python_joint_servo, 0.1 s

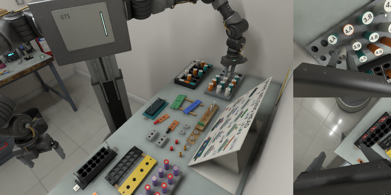R joints 82 39 -102 107 -76 -11 158, 472 -265 142, 0 0 -100, 0 100 0, 110. L joints 67 99 -121 80 -37 11 -111, 147 752 75, 0 0 -100, -12 -99 0, 25. Torso joints 853. Base. Camera 927 92 713, -76 12 -64, 25 96 -12
right.servo_j([1.435, 0.672, -1.776, 1.866, -1.323, -0.185, 2.752])
right.gripper.move(0.110)
left.servo_j([1.174, 1.733, -2.118, 1.405, -0.643, 0.195, -1.945])
left.gripper.move(0.025)
torso.move(0.853)
base.move(0.000, 0.000, 0.000)

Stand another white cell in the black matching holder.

right.servo_j([1.435, 0.674, -1.776, 1.867, -1.322, -0.185, 2.751])
left.servo_j([1.162, 1.850, -1.922, 1.506, -0.831, 0.154, -2.002])
left.gripper.move(0.000)
